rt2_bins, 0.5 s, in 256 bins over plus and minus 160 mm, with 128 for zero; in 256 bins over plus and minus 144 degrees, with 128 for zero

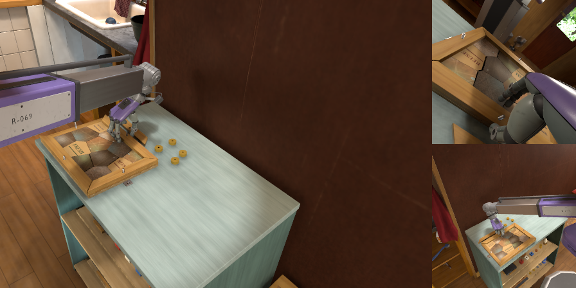R 511 433 36, 0 0 -100, -98 -20 0, 40, tips 15 20 122, 24 75 123, 6 74 123, -8 31 78, -18 32 70. Base. Camera 252 -518 719, 46 67 -58, 86 -50 10

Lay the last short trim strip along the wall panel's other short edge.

0 130 132 158 128 128 119 149 128 129 128 128 127 128 128 128 128 128 128 128 128 128 128 128 128 128
